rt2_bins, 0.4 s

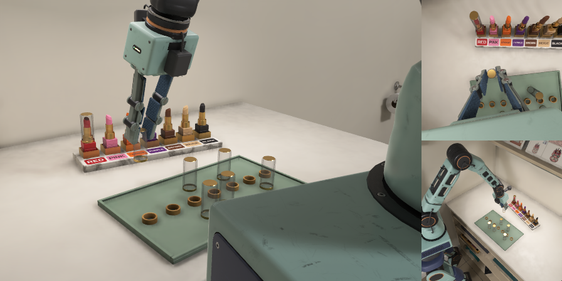R 556 66 107, 31 13 -94, 39 -92 0, 24. Camera -92 263 328, 84 -43 -34, -44 -90 4

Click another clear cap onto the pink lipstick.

0 188 136 159 128 127 184 217
